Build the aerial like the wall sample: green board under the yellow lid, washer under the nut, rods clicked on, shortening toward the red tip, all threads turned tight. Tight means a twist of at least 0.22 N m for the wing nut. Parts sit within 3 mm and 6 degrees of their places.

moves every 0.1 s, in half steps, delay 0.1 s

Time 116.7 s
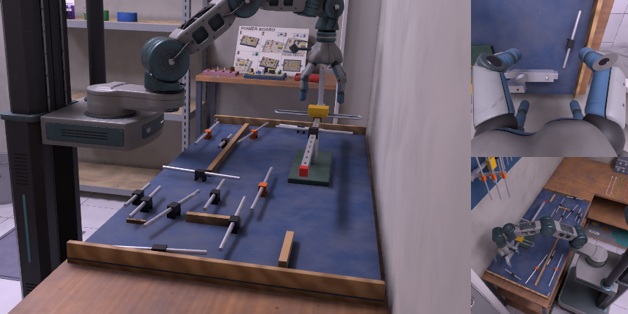C516 R569563657500600500581500558131t500427657i576500657m500577658r423500658e503495629

R473486521500480500500t500513500i488500500m500488500r512500500
R467486524500478500500t500513500i489500500m500489500r511500500
R459488531500474500500t500513500i488500500m500489500r512500500
R454492534500470500500t500512500i488500500m500488500r512500500
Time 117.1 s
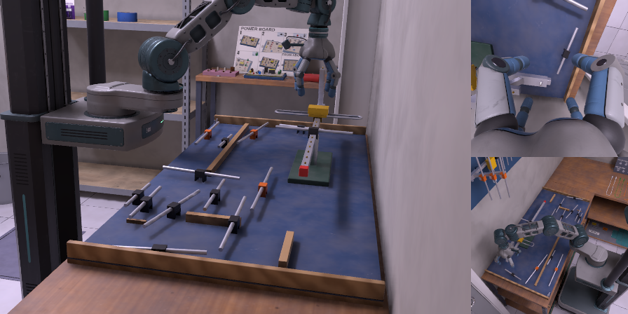C516 R564560661501600500573499569105t500442657i564500658m500565658r435500658e499493629

R449496533500470500500t500512500i488500500m500488500r512500500
R447500530500472502500t500512500i488500500m500488500r512500500
R445506530500474502500t500512500i488500500m500488500r512500500
R444510525500476502500t500512500i488500500m500488500r512500500
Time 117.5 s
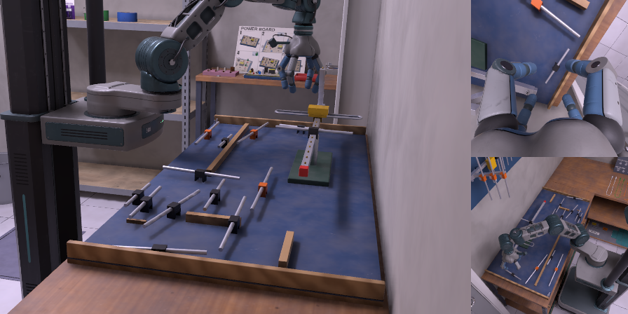C516 R551560669501600500554500584071t500459657i548500658m500550658r451500658e491488629

R440514523500476500500t500512500i487500500m500487500r513500500
R440518523500478500500t500512500i487500500m500487500r513500500
R441520521500480500500t500505500i487500500m500487500r513500500
R441520519500480502500t500504500i488500500m500487500r512500500
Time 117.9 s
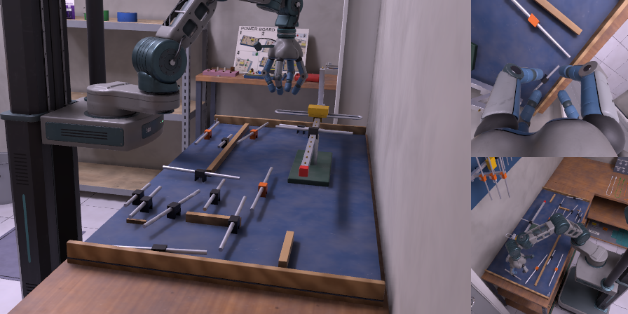C516 R540564673501600500541500591045t500472657i535500658m500536658r465500658e485485629

R441522519502480502500t500504499i494500498m500494498r506500498
R441524519502480500500t500502500i496500500m500496500r504500500
R441524519500480500500t500504498i492500497m500492497r508500497
R441522519500480500500t500499501i499500501m500498501r502500501
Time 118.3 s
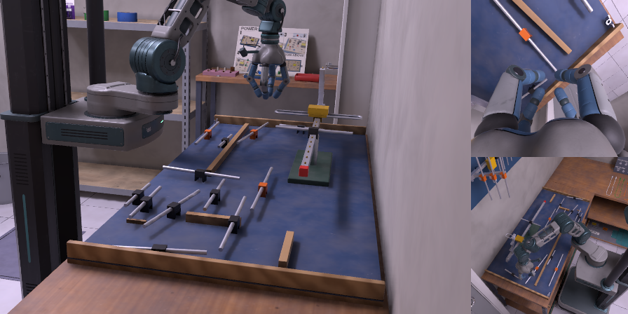C516 R528569677501600500527499596032t500476657i526500657m500527657r474500657e479482628

R441524519500480502500t500504499i494500498m500494498r506500498e476498499
R442524517500480502500t500498501i502500501m500502501r498500501e479504502
R441524519500480500500i502500501
R441522519500480500500
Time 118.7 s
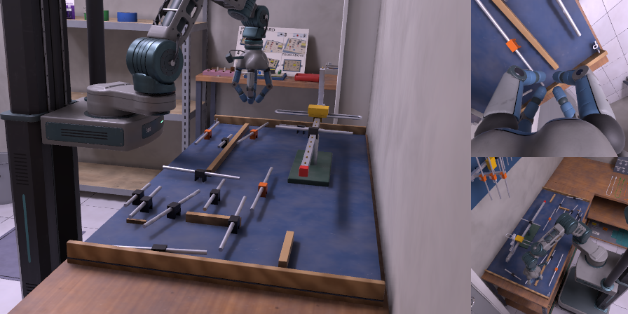C516 R514574682501600500511500599029t500476657i523500657m500524657r477500657e473482629

R441522519500480500500
R441522519500478500500
R441522519500478502500
R441524519500478502500
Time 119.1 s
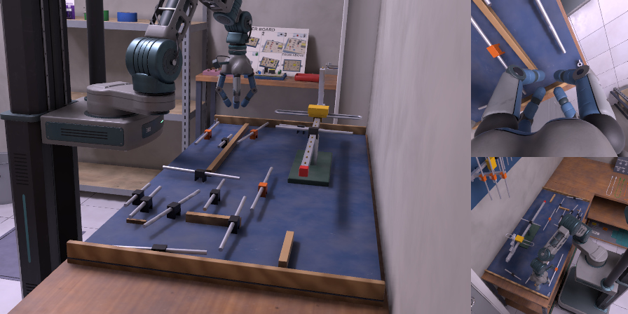C516 R501579686501600500495500600031t500475657i524500657m500525657r475500657e468481631

R445524520500478500500
R447522518502480500500
R452520515502482500500
R461518513500486500500
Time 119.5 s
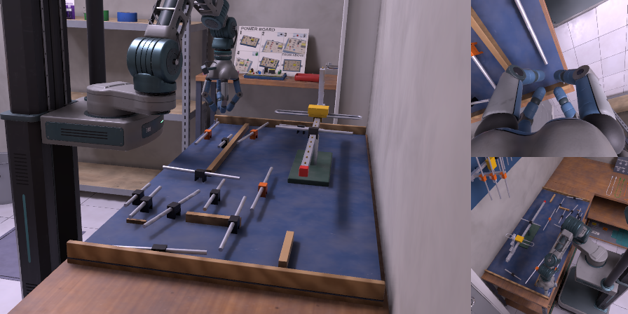C516 R491584689500600500481500598031t500475657i524500657m500525657r475500657e465481633

R469516510500488500500
R476514507500490502500
R485512505
R493508503500498500500
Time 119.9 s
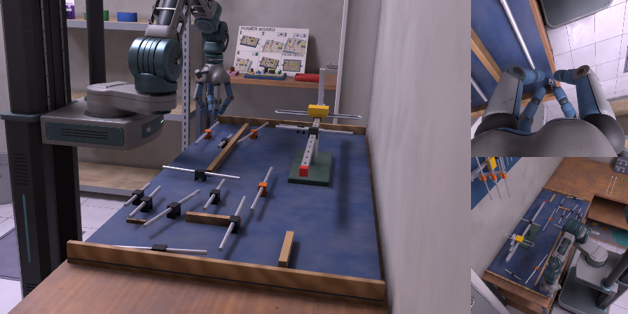C516 R484587692500600500473500596031t500475657i525500657m500525657r475500657e463481636

R498504502
hold
hold
R503502496500490500500t500504500i497500500m500496500r504500500
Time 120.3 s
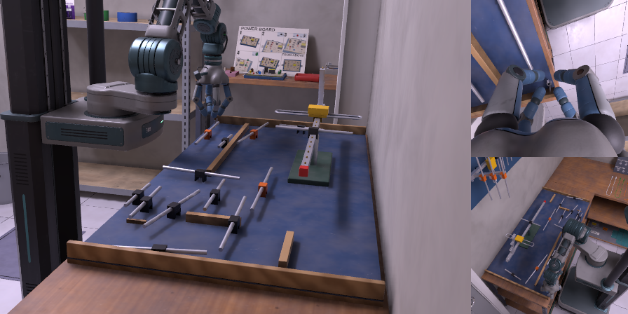C516 R484588692500600500473500596031t500475657i525500657m500525657r475500657e463481636

R504506493500480500500t500503499i496500498m500496499r504500499
R504510493500474500500t500503500i497500500m500497500r503500500
R505514495500476500500t500502499i496500499m500497499r503500499
R503524496500486500500t500499501i501500501m500501501r499500501
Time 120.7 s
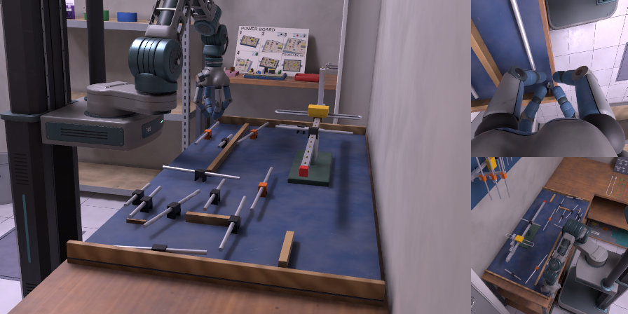C516 R485589691500600500459500591024t500478657i521500657m500522657r479500657e464482636

R500530498t500502500i497500499m500496499r504500499
R500526498t500499501i501500501m500501501r499500501
R500518500t500503499i496500499m500496499r504500499
R502510502t500503500i498500501m500498501r501500501
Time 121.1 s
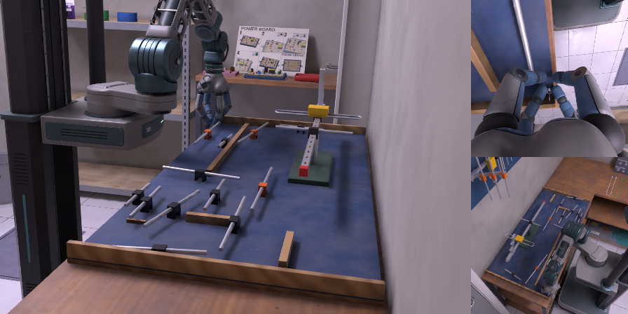C516 R485595690500600500456500590022t500479657i520500657m500520657r480500657e465483638

R501502504t500503499i497500499m500497499r503500499
R501498506t500503501i497500501m500497501r503500501
R501500506t500501500i498500499m500498499r502500499
Rt500504498i493500497m500493497r507500497
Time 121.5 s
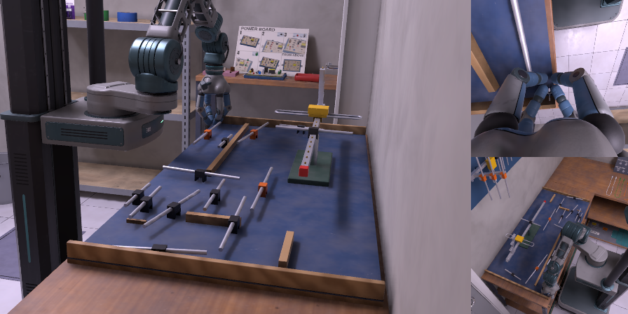C516 R485596691500600500456500590015t500483657i517500657m500517657r483500657e465484639

Rt500501499i498500499m500498499r501500499
Rt500503499i495500498m500495498r505500498
Rt500505498i493500497m500492497r508500497
Rt500506498i492500496m500491496r509500496
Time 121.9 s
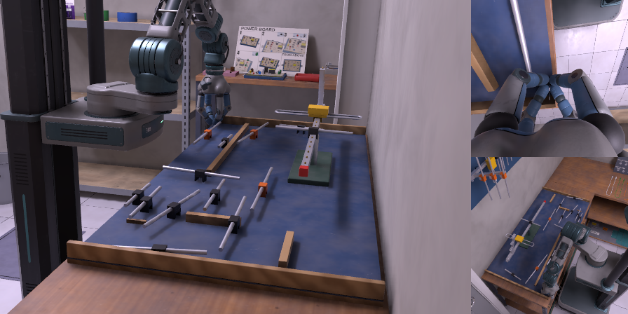C516 R485596692500600500456500590009t500486656i512500655m500513656r487500655e465484640

Rt500504498m500492496r508500496
Rt500498501i502500501m500499500r499500500
Rm500499500r499500500
Rm500499500r501500500
